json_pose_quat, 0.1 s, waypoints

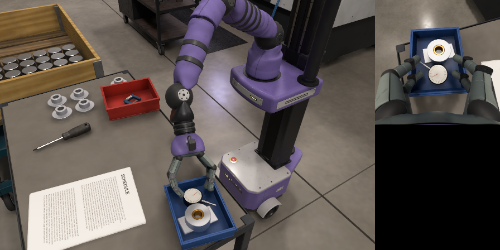R 646 392 913, 19 64 -75, 96 -28 0, 64, tips 19 -41 147, 18 39 147, -18 40 147, -18 -39 147. Camera 908 806 1555, -38 -66 -65, -86 50 0
{"arm": {"position": [0.646, 0.392, 0.913], "rotation": [0.212, -0.746, -0.563, -0.285], "gripper": 0.064, "thumb": [0.019, -0.041, 0.147], "index": [0.018, 0.039, 0.147], "middle": [-0.018, 0.040, 0.147], "ring": [-0.018, -0.039, 0.147]}}

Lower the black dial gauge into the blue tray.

{"arm": {"position": [0.641, 0.375, 0.983], "rotation": [0.212, -0.746, -0.563, -0.284]}}
